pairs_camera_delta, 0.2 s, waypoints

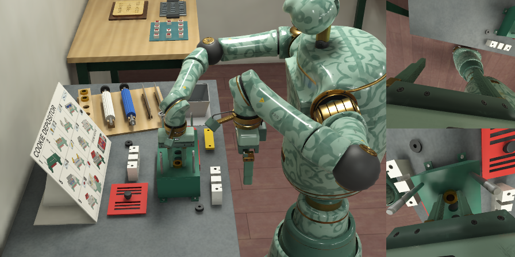R -50 108 1686, 3 83 55, -100 4 -1, 30. L 128 87 1290, 3 83 56, -1 -56 83, 110. Base. Camera 1125, -2 -83 -56

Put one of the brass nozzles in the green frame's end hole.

R: position x=+0 y=+1 z=+1 grip=+11 | L: position x=+0 y=+0 z=+0
